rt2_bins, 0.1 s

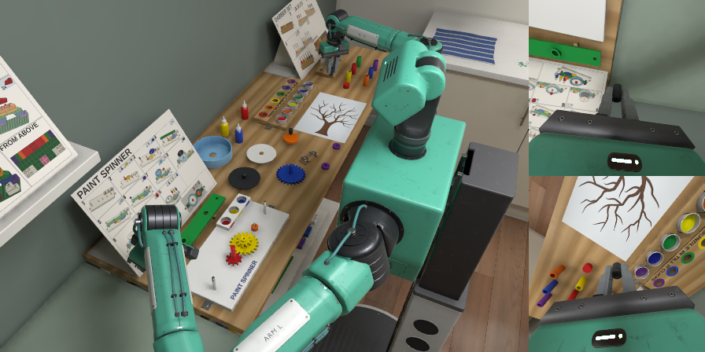R 470 -771 128, 1 0 -100, 71 70 0, 17. L 555 357 156, 39 0 -92, -1 100 0, 17. Base. Camera 5 812 1050, 32 -66 -68, -90 -44 0

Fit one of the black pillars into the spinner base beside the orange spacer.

0 126 148 129 128 128 133 255 128 128 128 128 128 128 255 128 128 128
